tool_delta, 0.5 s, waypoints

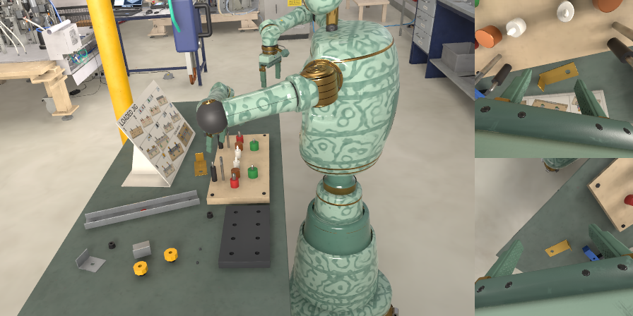R 97 615 1696, -1 100 0, -56 0 -83, 110. L -138 721 1346, -20 97 14, -54 1 -84, 72. Base. Camera 1693, -4 50 86, 100 8 0

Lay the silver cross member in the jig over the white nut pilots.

R500500500500500500500 L458686528486494448500 B500500500
